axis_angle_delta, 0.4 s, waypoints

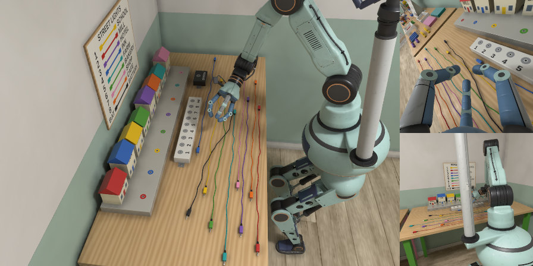R 418 50 896, 39 76 -52, 23 -63 -74, 28, tips 0 -22 147, 19 11 146, -19 11 147. Base. Camera 329 1078 1790, 11 -71 -69, -99 -13 -2

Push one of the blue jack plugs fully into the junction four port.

position: 0.6 0.5 -2.9; rotation: 0.28 0.55 -0.79 23.5; gripper: 2.8; thumb: 0.0 -0.1 0.0; index: 0.0 0.0 0.0; middle: -0.1 0.0 0.0
base: 0.0 0.0 0.0
